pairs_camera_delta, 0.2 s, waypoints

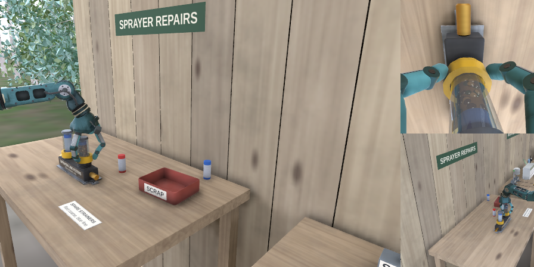R -423 81 1038, -13 96 24, -95 -6 -31, 52, tips 0 -35 152, 30 17 152, -29 17 152. Base. Camera 452, 2 -96 -27

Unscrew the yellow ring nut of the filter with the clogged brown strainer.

position x=+0 y=+2 z=+1 rotation rx=+0.1 ry=+0.1 rz=-0.1 grip=-15 thumb thumb_x=+0 thumb_y=+4 thumb_z=-1 index index_x=-5 index_y=-3 index_z=-1 middle middle_x=+5 middle_y=-3 middle_z=-1 | base forward=+0 left=+0 turn_left=+0.0
